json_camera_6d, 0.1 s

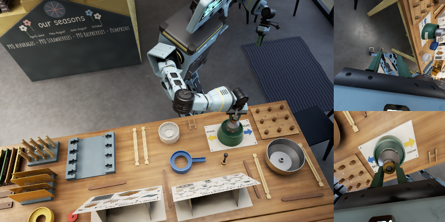R 392 43 1474, 8 57 82, -100 2 9, 31. L 640 -462 1761, -15 90 41, -61 24 -75, 42. Base. Camera 1469, -8 -56 -83
{"right": {"position": [0.392, 0.043, 1.474], "rotation": [-0.039, 0.823, -0.567, -0.996, 0.016, 0.092], "gripper": 0.031}, "left": {"position": [0.640, -0.462, 1.761], "rotation": [0.778, 0.363, -0.512, -0.610, 0.245, -0.754], "gripper": 0.042}, "base": [0.000, 0.000, 0.000]}

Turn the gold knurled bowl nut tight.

{"right": {"position": [0.390, 0.044, 1.474], "rotation": [-0.494, 0.740, -0.456, -0.865, -0.364, 0.346], "gripper": 0.026}, "left": {"position": [0.640, -0.462, 1.761], "rotation": [0.778, 0.364, -0.512, -0.610, 0.245, -0.753], "gripper": 0.042}, "base": [0.000, 0.000, 0.000]}
